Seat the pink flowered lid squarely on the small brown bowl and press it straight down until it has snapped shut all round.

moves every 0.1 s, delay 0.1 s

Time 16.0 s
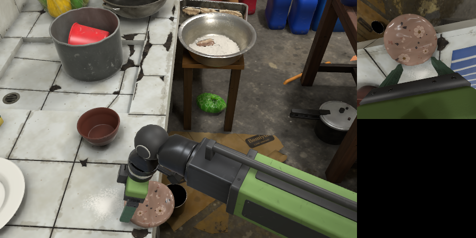C548 R467700364468595500500500400091e511637352

R492488500500500514500
R490484501499501517497
R494483501496504516500
R500486502491507513495
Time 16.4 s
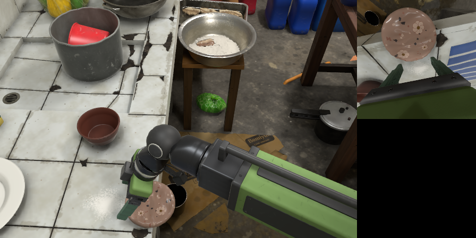C548 R465696364453588499499498400088e518637352

R508489502486509508500
R513492503483510505497
R515492502481510503500
R515492502480510502497
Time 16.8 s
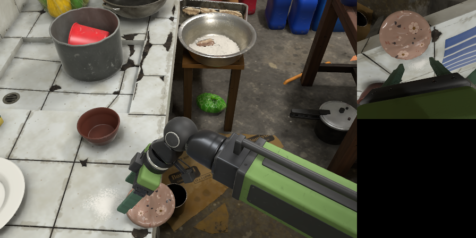C548 R468693365446583490488480403081e525637358

R515490503480510502500
R515488502479510503496
R515486503479510503500
R515484503479509503497
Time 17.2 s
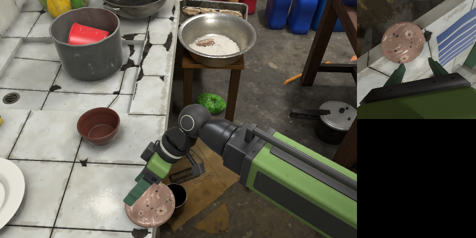C548 R473689366441578477478457412074e532637365

R515482503479508503500
R515480503479508504496
R516478504479508504500
R516476504479508505496
